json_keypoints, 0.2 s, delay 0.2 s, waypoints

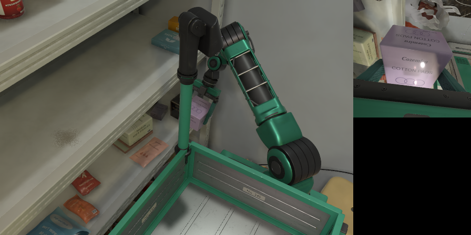R 590 453 196, -45 11 -89, -6 -99 -10, 111. Camera -528 -120 1343, 63 38 -68, 53 -85 2
{"arm": {"points": [643.8, 439.6, 303.1, 594.3, 518.1, 202.8, 586.4, 388.2, 190.2]}}

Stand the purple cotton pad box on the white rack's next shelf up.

{"arm": {"points": [632.9, 411.1, 397.0, 581.5, 484.1, 294.6, 572.8, 357.1, 287.8]}}
